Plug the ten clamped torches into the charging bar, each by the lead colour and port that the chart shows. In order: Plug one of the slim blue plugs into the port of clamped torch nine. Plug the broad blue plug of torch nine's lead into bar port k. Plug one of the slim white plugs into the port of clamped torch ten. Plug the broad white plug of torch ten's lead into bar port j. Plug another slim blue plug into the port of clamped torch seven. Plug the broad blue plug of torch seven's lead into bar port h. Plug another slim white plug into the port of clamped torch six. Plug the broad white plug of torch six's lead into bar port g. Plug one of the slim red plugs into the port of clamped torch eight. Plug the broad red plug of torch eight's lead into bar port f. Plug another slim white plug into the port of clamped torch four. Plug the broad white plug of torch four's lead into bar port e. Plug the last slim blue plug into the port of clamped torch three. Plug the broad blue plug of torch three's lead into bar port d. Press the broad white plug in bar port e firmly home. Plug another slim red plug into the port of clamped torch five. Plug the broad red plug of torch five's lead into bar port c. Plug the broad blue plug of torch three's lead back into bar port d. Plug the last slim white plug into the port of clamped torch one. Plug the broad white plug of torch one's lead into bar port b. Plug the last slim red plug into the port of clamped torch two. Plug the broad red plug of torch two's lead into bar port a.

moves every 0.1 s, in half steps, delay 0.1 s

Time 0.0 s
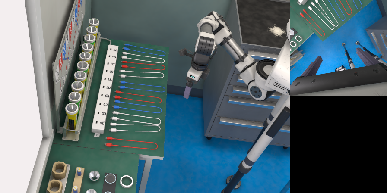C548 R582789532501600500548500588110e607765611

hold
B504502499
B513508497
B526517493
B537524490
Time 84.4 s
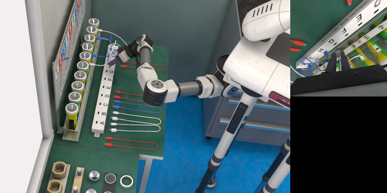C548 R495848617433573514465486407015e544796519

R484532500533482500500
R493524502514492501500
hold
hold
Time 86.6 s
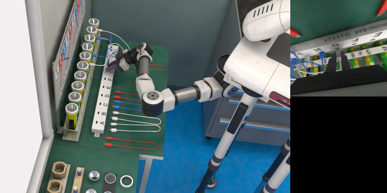C548 R493855618425566510487500401015e542807522

R498538499
hold
hold
R498506499
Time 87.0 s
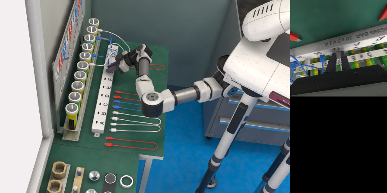C548 R494859618427567510487500401015e543809522

R500498500
R500496500
hold
hold
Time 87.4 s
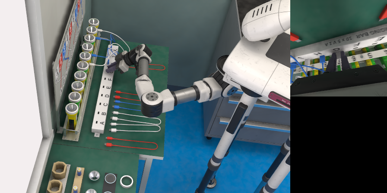C548 R493859618428569509487500401015e542808522

R498504499
R498512499
R498508499
R498504499500498497513
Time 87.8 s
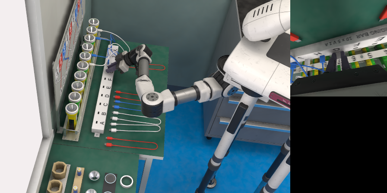C548 R494859618427568510487500401015e543809522

hold
R500502500
hold
hold
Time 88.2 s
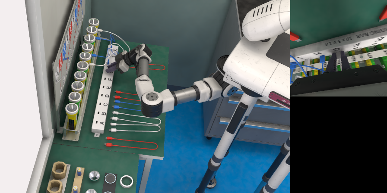C548 R493859618428569509488500401027e542809522

hold
R503498500
R517484498
R532466498497504500500
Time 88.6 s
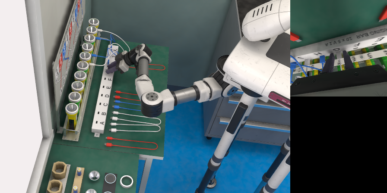C548 R495858618428569509488500401028e543808522

R542444505480520502500
R543434516460536502500e494410521
R538444530442554500500
R530460536429566500500
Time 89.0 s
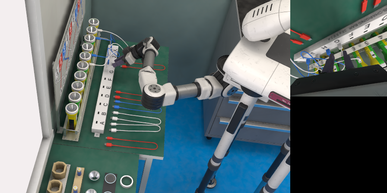C548 R504845621429570508463474411028e542791526

R526480538426572500500
R526494538426574500500
R526500538427574499500e498460552
R527502537427576496500e496478550
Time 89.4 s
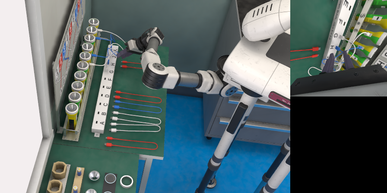C548 R510843629433574506428437469028e541777538

R527502537428578497500e494492546
R526500538430578498500e493498545
R527502539430578496500e490512545
R526502538430580496500e494502546
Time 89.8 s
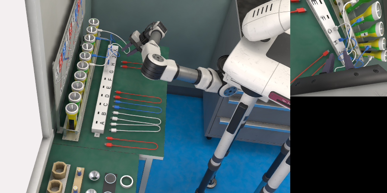C548 R515843636436577504430440538028e540775545

R526510535432582495500e498492544
R524522531435580495500e495508542
R517552521441572494500e492524537
R509576512451562494500
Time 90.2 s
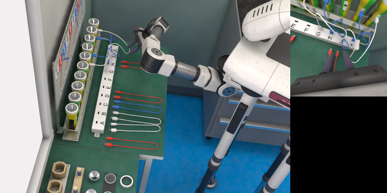C548 R520847643441581501470476592028e539776555

R503572505465546496500
R502552501478530498500
R500528500490514500500
hold
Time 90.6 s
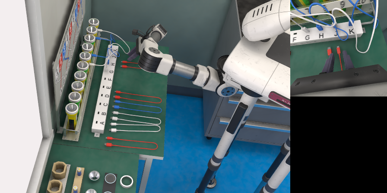C548 R521861644443582500499500600028e538781560

hold
hold
R490510500500500497500
R483522499
R481526498
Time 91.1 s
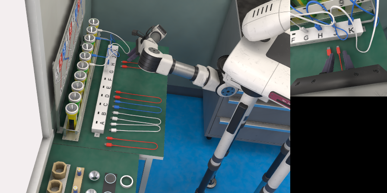C548 R520862644443582500500500600028e538781561

R484522500
R487518500
R490518500501502498500
hold
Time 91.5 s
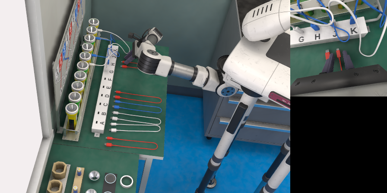C548 R517867644444583500500500600028e537784561

R497502500500500500500
hold
R500502500500500500472
hold
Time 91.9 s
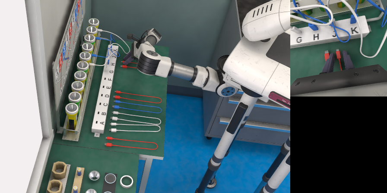C548 R516868644444583501501500600028e537785560

hold
hold
hold
hold
hold
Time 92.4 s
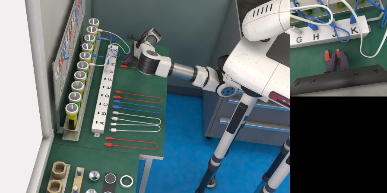C548 R516868644444583500500500600012e537785561

R498502499
R504496498
R514488498
R528480499
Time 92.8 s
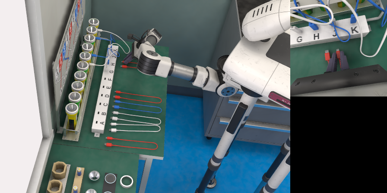C548 R517867644444583500500500600011e537784560

R540476498
R540478498
R532482498
R520490498
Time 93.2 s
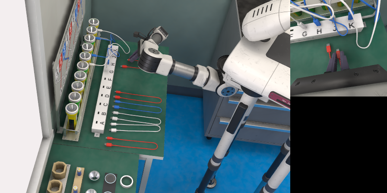C548 R525862643444583501501500600011e538781561

R508496499
hold
hold
hold
R498478506500486500500
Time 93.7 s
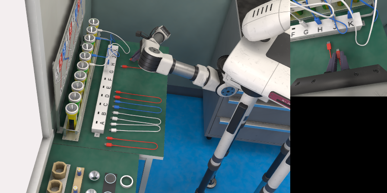C548 R526862643444583500500500600011e538781561

R494452513501472498500
R488424521498458499500
R480408525499448502500e514476557
R460412522499450502500
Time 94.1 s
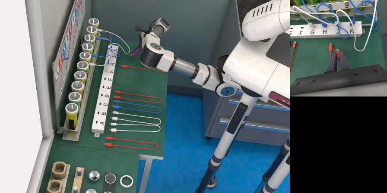C548 R524849647446583487476500597011e540776570

R433428514499458502500
R411448503500472503500
R401468493
R403490474501526498500
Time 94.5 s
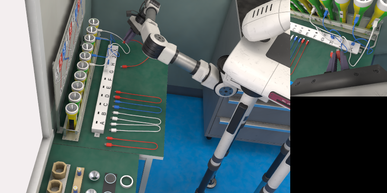C548 R509835649451583472451500587011e542774575

R413506459502562497500
R422518454502576501500
R430524460501572506500
R440526476499550504500
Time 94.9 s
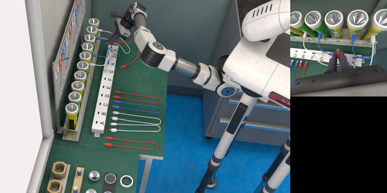C548 R492836642445583491485500599011e540774559

R453520491500524503500
R474510497500508500500
R491504498
hold
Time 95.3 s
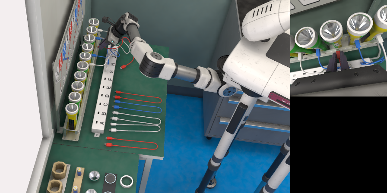C548 R482840639444582505509500600011e539778550

hold
hold
hold
hold
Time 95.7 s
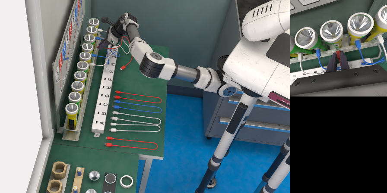C548 R482840639444582505509500600011e539778550

hold
hold
R496500502
R492500501502500501500
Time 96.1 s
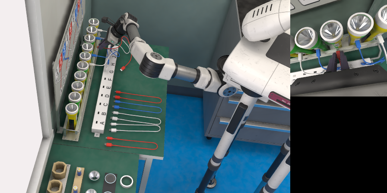C548 R482840639444582505509500600011e539778550

R490500500
R490500500
R489500501
R489500501
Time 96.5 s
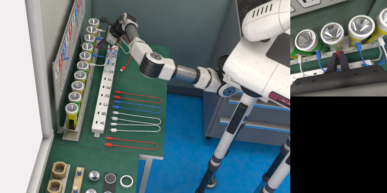C548 R480840639443582505509499600011e539778550

R488500499
R487502497
R487502497
R484502498500498503500
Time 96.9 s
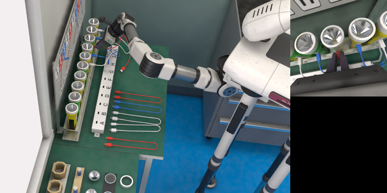C548 R478840639444582506509499600011e539779551

R481502498
R480502500
hold
hold
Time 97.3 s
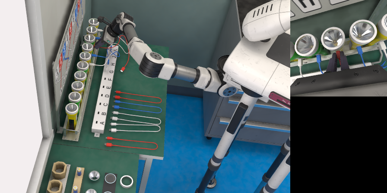C548 R477840639444583505508499600011e539779551

R496502499
R502500501
R504500501
hold
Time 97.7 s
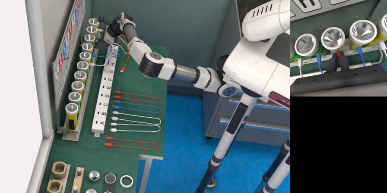C548 R477840639443582505508499600011e539779551

hold
R502500501498500499513
hold
hold
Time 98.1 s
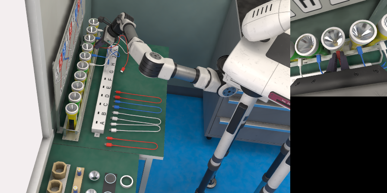C548 R477840639442582505508500600011e539779551

hold
hold
hold
R507490498
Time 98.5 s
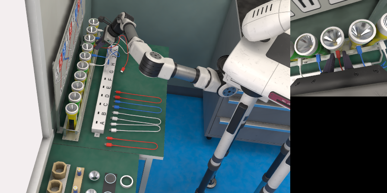C548 R477840640443582505508500600024e539779551

R517474498
R535468497501488498508
R558476495502468491500
R573494494500446487500
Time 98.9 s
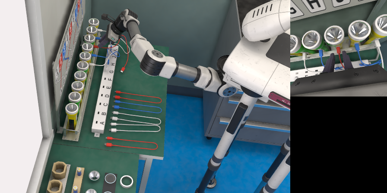C548 R485835639445583499497499600024e540774552

R582516493497428488500
R583528492493418492500
R583532492491414498500e497522582
R582538493488416506500
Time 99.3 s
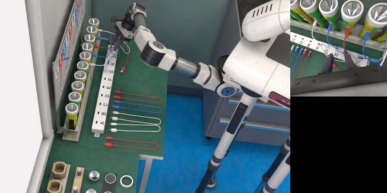C548 R503839637459585468442503582032e540775567

R578548495484420513500e509518589
R559562496482432516500e514518582
R534574496486452514500e512522568
R515574497493470509500e507526549
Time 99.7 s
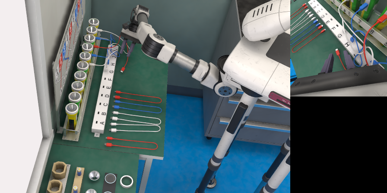C548 R515850636472577443412503547032e542779581

R504556498495482506500
R501534498498492503500
R500516500
R500502500500500500500
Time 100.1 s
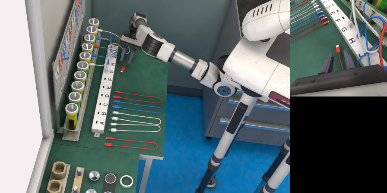C548 R516861635476574437407500536032e542784588

hold
R500500500
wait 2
R497510488
R493518477500498500500
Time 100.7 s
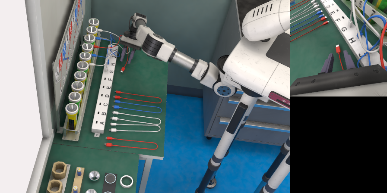C548 R516861635476574437407500536032e542784588

R491522475
R492520481
R494520485
R496518489
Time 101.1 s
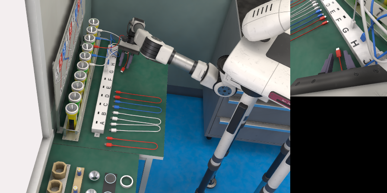C548 R514866630477574437406500535032e541786585

R498510493
hold
hold
R500500500500498500468
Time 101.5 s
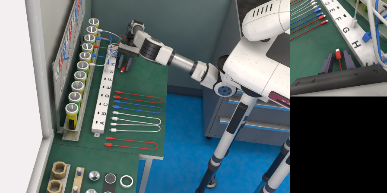C548 R514868629477574437406500535032e540787584

hold
hold
hold
hold
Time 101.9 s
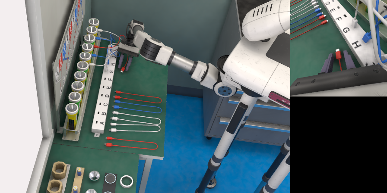C548 R514868629477574437406500534026e540787584

hold
R502498501
R510492500
R524484499
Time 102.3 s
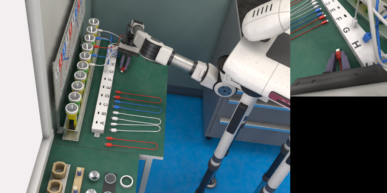C548 R515867629477574437406500534016e541786584

R535476497
R541474497
R535480497
R524486499
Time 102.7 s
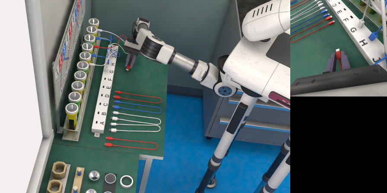C548 R522862628477574437406500535016e541783582

R514494498
hold
R500500500
hold
R500496500502500501500
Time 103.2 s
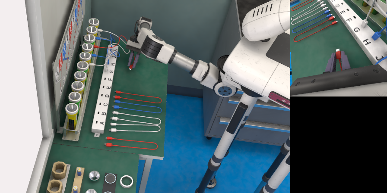C548 R524861628477574437406500534016e541781582

R498478499507496508500
R495456493515490517500
R490434487529482528500
R483424479539472538500
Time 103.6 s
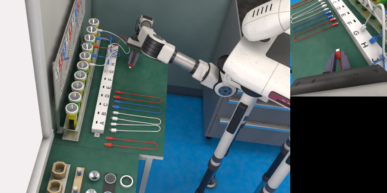C548 R524856627475576440405492531016e541777578

R477440464553462546500e502460387
R470466451563456550500e490510357
R463484443570452547500e499524346
R461492443574450545500e508546348
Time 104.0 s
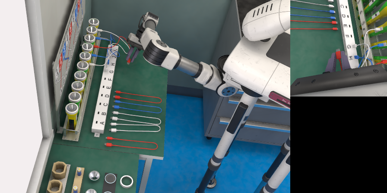C548 R519844620461584463410456495016e542769554

R462496445576450539500e516562350
R456500445580450535500e531566354
R439508455579454529500e539568373
R426518467577458522500e539572399
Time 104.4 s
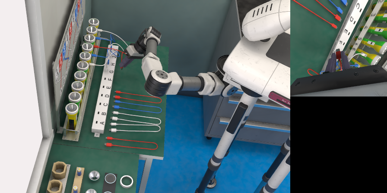C548 R508842607441581498443457430016e548785515

R426530480567466515500
R436538490555476511500
R458542498539482508500
R479540501526488505500
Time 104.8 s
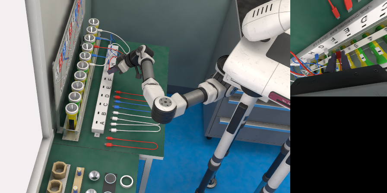C548 R494849603432570519465492407016e553803503

R492524504513494503500
hold
R502502501
hold
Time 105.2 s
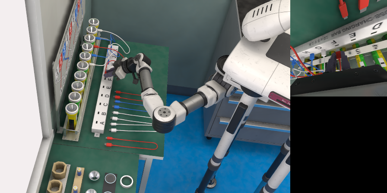C548 R492853604430567523469500405016e554808502

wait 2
R500504500
R498508499503500500500
R499510502
R499510502
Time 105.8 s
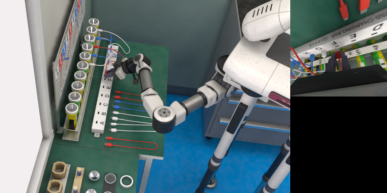C548 R492854604430567523469500405016e554808502

R500512500
R500514500
R500514500
R500514500
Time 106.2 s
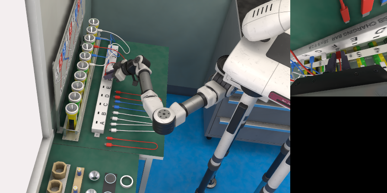C548 R492856604430567523469501405016e555811502

R500516500
R498520499
R498520499
R498522499
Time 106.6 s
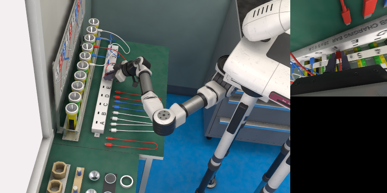C548 R492857604429566524469501405016e555812502

hold
hold
R500508500
R500498500
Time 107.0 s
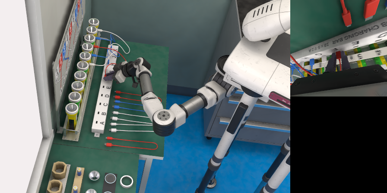C548 R492858604429566524469501405016e555812502

R500496500
hold
hold
R503496500500500500513
hold
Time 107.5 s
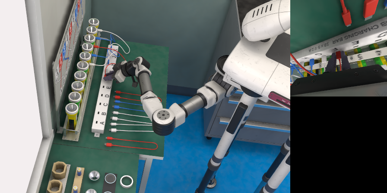C548 R492858604430568523469501405016e555812502

hold
hold
hold
hold
R508494496
